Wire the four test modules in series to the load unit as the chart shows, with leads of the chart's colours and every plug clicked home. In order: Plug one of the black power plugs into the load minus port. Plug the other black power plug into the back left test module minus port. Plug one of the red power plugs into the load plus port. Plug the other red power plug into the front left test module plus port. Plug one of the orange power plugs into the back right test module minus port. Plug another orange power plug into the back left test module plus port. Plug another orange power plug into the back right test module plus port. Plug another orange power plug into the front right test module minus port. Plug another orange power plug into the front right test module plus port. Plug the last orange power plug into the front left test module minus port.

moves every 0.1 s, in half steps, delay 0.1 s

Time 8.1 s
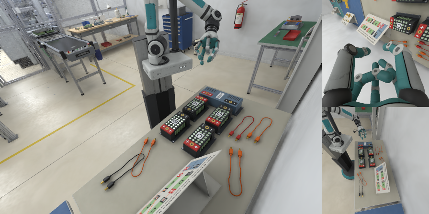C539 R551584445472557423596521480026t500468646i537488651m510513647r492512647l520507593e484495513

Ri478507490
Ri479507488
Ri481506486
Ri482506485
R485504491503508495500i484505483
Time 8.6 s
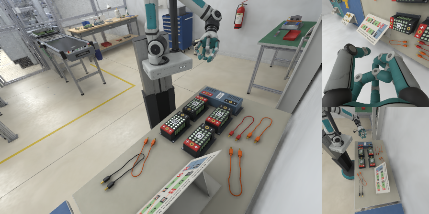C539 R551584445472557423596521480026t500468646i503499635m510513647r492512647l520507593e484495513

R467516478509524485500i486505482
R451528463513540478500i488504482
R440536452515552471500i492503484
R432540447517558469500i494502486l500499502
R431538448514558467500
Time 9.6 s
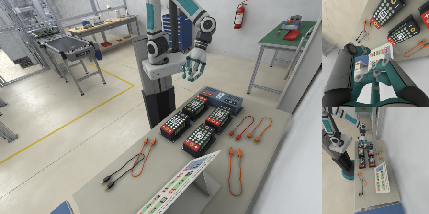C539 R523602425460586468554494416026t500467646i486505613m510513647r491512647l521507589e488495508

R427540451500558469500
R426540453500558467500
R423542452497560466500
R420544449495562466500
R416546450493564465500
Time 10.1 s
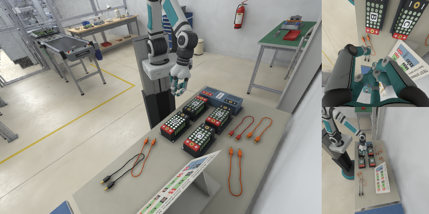C539 R504614412476596487498486401025t500468646i486505613m510513647r491512647l521507589e489496499

R412550449488570464500
R407554446485574465500
R404556442481578466500
R402558443479580468500
R402560443474578474500
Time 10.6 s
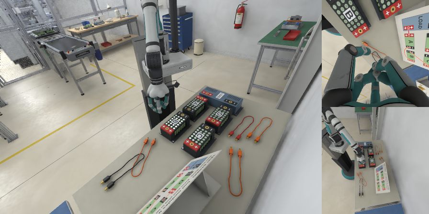C539 R482628397501599484433489427025t500468646i486505613m510513647r491512647l521507589e483499484

R402564443471576483500
R404564442467566494500
R408566441463554508500
R411566443463544516500
R417564445464536520500
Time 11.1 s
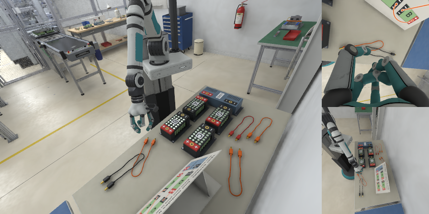C539 R455645380495591458402487485025t500468646i486505613m509513647r491512647l521507589e473508467

R422562448465536517500
R432564452469542508500
R438566452471548499500
R445568455474554494500
R454570460479554489500
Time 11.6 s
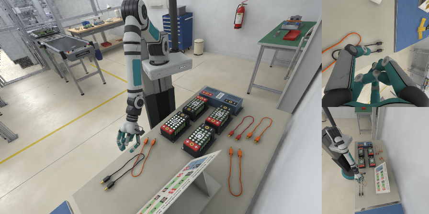C539 R433663366466575443406480529025t500468646i486505613m509513647r491512647l521507589e466526447

R466568465482552486500
R476560471484544486500
R484548477487534489500
R493532487492522492500
R499512496
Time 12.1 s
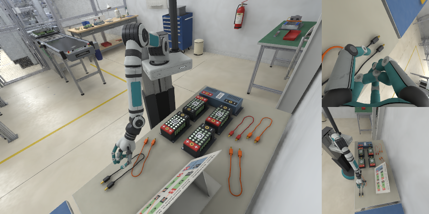C539 R422680357450571450427498569025t500468646i486505613m509513647r491512647l521507589e465545435

hold
hold
hold
R502498499
R499500496
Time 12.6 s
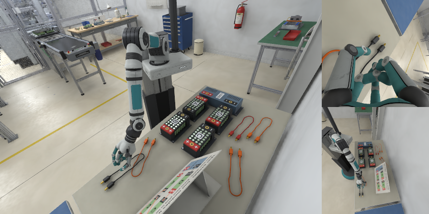C539 R422682356450571451430500571025t500468646i486505613m509513647r491512647l521507589e465547434

R485516481498500501500
R470532464497502503500
R462540456
R461538454
R465534462497500503500
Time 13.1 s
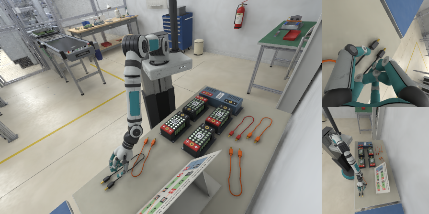C539 R416688349448570451431500572025t500468646i486505613m509513647r491512647l521507589e462556431

R472530472495500503500
R483528482495500503500
R491524488
R498516494497500503500
R501508498
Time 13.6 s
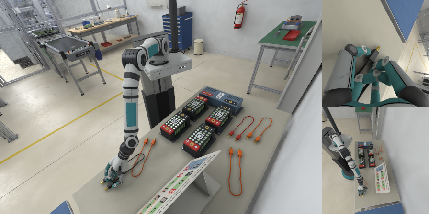C539 R409696342447567449431500572025t500468646i486505613m509513647r492512647l521507589e459569429

R504504499r499500501
Rr496500502
Rr494500503
Rr491500503
Rr488500503
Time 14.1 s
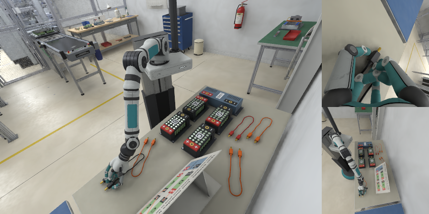C539 R410697341446566448431500572024t500468646i486505613m510513647r494511646l521507589e460571428

R501502502t500503499m499499499r488500502
Rt500516502m494492498r495500500
Rr508484490
Rt500519499
Rt500524492m495494497r508484490
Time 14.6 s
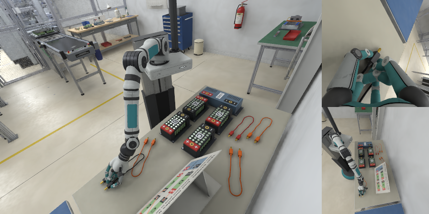C539 R409697341446566448431500572013t500479649i486505613m507509647r494509645l521507589e460571428

Rt500532485m494494497r509484489
Rt500536479m491490494
Rt500536479m488486491
Rt500536478m488483488
R499502504502500499500t500536477m489483488r509480486
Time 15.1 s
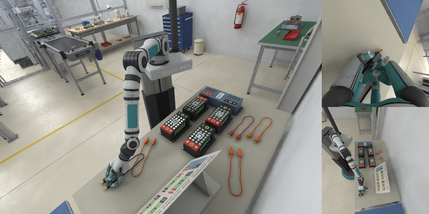C539 R410697341446566448431500572012t500483651i486505613m506512649r495510646l521507589e460571428

hold
hold
R502468506502502499500
R506434509502504501500
R522404515503506503500
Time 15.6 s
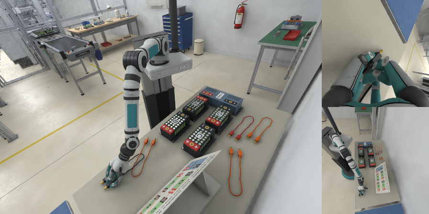C539 R410696341446567449431500573012t500484652i486505613m506512649r494511647l521507589e460569428

R540396527507506504500
R557392535509504502500
R567396542509504502500
R570396548509504502500
R568394548508502500500
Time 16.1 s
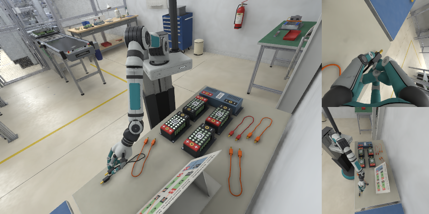C539 R421669348443568454434494575012t500484652i486505613m506512649r494511647l521507589e469544435

R559390544508502500500
R546386542
R535380538
R524374535
R516370531498500501500
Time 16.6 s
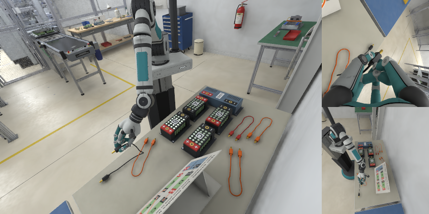C539 R435640359442570458435491575012t500484652i486505613m506512649r494511647l521507589e478519451

R510366529496500499500
R506364523494498500500
R505362519494496500500
R502366514491494498500
R499376511489492499500
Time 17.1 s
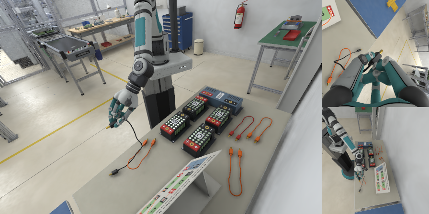C539 R438605365443568454433494574012t500484652i486505613m506512649r494511647l521507589e481502476

R498396507490494501500
R499420504492494500500
R499456502
R498484501
hold
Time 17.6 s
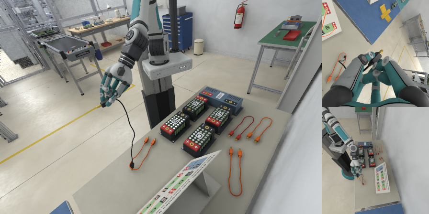C539 R438581366446564445429500570012t500484652i486505613m506512649r494511647l521507589e482497492

hold
hold
hold
R501498504
R502498506
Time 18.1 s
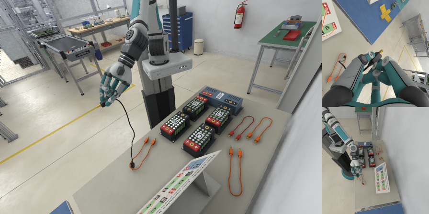C539 R438581366446564446429500570012t500484652i486505613m506512649r494511647l521507589e482497492

hold
hold
hold
R487496481
R474494457
R469494438
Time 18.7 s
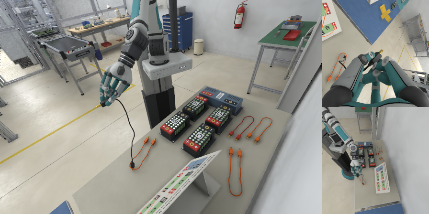C539 R438580365446564445429500570012t500484652i486505613m506512649r494511647l521507589e482497491

R472492433
R488486437
R505478447
R520472466
R528470482
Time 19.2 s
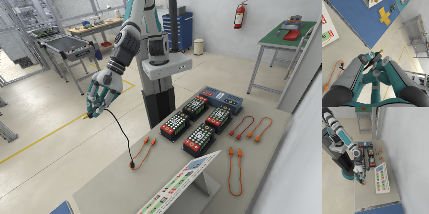C539 R433578348446564446429500571012t500484652i486505613m506512649r494511647l521507589e480502477

R526474497
R521484503
R518498504
R519510503
R533522500
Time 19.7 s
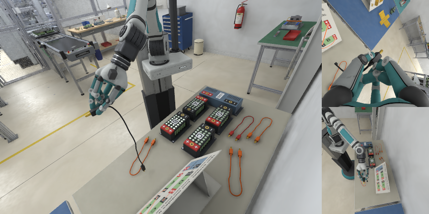C539 R440573345446564446429500571012t500484652i486505613m506512649r494511647l521507589e481502477

R547530496
R548530494
R539522492
R520510497
R504502501
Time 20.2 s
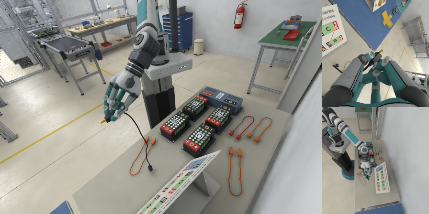C539 R451580344446564446429500570012t500484652i486505613m506512649r494511647l521507589e484504473

hold
hold
hold
hold
hold
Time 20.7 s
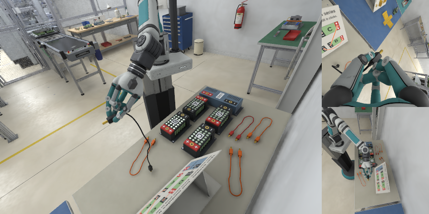C539 R451581343446564446429500570012t500484652i486505613m506512649r494511647l521507589e484504473

hold
hold
hold
hold
hold
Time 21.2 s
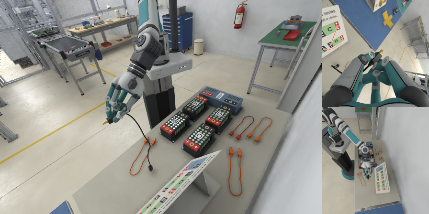C539 R451581343446564446429500570012t500484652i486505613m506512649r494511647l521507589e484504473

hold
hold
hold
R508466500491488504500
R518432497484476508500
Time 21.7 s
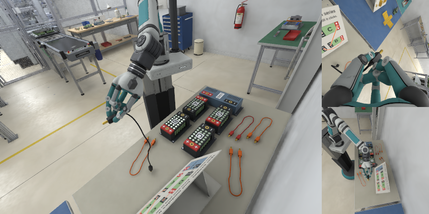C539 R451581343446564446429500570012t500484652i486505613m506512649r494511647l521507589e484504473

R536404511480470511500
R556398523481466513500
R572402529481460515500
R580414531481456515500
R592428536483452515500
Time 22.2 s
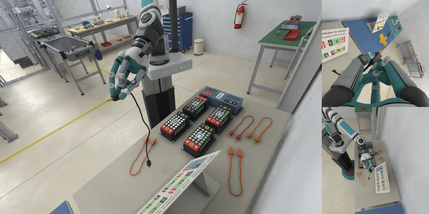C539 R464558346459548422412501547012t500485652i486505613m506512649r494511647l521507589e485497491

R604442541487446512500
R616460548490440503500
R624474554494436493500
R623486559497436488500
R617496560498438486500
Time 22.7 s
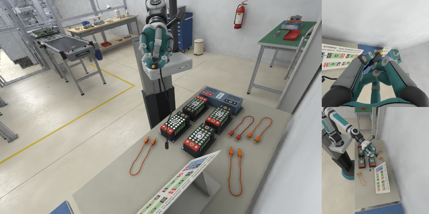C539 R494544357501536407400498498012t500485652i486505613m506513649r494511647l521507589e484495513

R615502561502440491500
R615502559504438501500
R610510558506440509500
R601516554505444513500
R589532549508448516500
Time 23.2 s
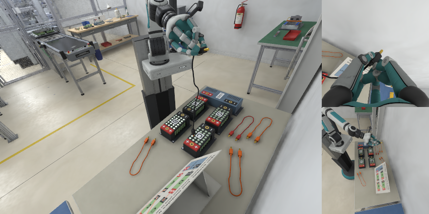C539 R527544373550537422416501446012t500485652i486505613m506513649r494511647l521507589e483495520

R578550544511452518500
R562576538513460517500
R548598535515464517500
R542608541516466514500
R540606550514468515500
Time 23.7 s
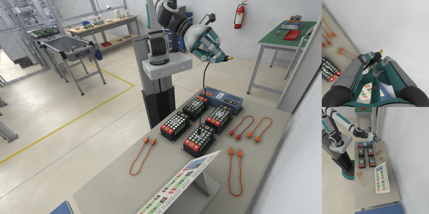C539 R548561386569553451444497417012t500485652i486505613m506513649r494511647l521507589e484495511

R538600558507466517500
R538598565499462521500
R535596569487454528500
R534592574474444536500
R535586580465438538500
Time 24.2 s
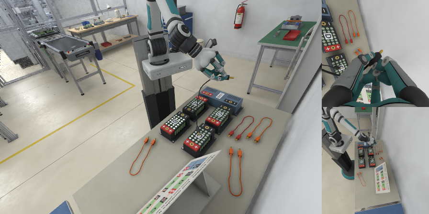C539 R559589402569568476477490403012t500485652i486505613m506513649r494511647l521507589e488495501

R538582581460434537500
R540574581460430535500
R542568580459430533500
R542564580458430530500
R544560580457430526500
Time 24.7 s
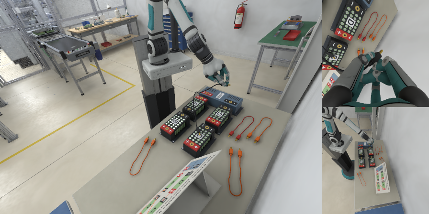C539 R570612424554583487543460419012t500485652i486505613m506513649r494511647l521507589e493496499

R546560579455432524500
R548562580452436521500
R549562578453444517500
R550562574454452514500
R554566573450454513500
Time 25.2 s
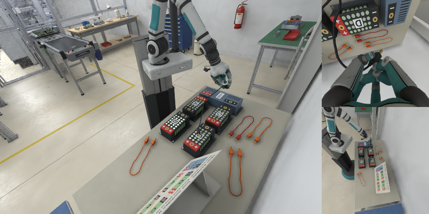C539 R583629444544587479586452481012t500485652i486505613m506513649r494511647l521507589e502498498

R559568575443448513500
R558572572440438516500
R554574564441430520500
R544578548448430522500
R532580535454436522500
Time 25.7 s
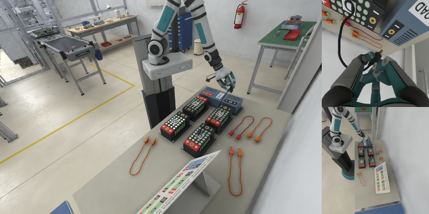C539 R599649462548578461583474549012t500485652i486505613m506513649r494511647l521507589e528507500

R517574518464448520500
R503560505473462515500
R496534501484480508500
R496512501
hold
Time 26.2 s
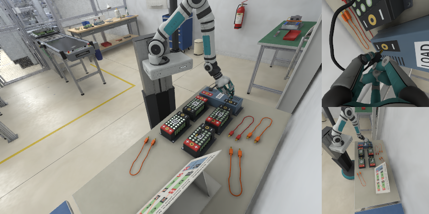C539 R604666467552574458556506582012t500485652i486505613m506513649r494511647l521507589e545521499

R498498499
hold
R498502501498500501500
R496510501
R496512501498500501500
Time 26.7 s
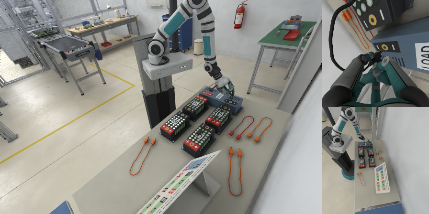C539 R604666467552574458556507582012t500485652i486505613m506513649r494511647l521507589e546521499

R496510501
R496510501
R498510501
R498514501
R498518501
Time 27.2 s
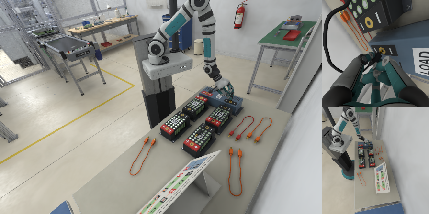C539 R604670467552574457556508582012t500485652i486505613m506513649r494511647l521507589e549524499

R496520501
R496524501
R496524501
R496524501
R498522501
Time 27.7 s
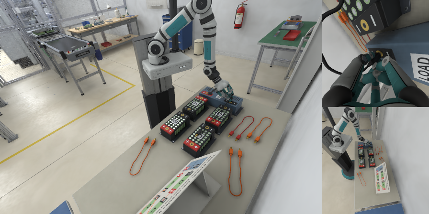C539 R604674467553573457557508582012t500484652i486505613m504512649r493511647l521507589e552528498

hold
R498510501
R499504502
R501502502
hold
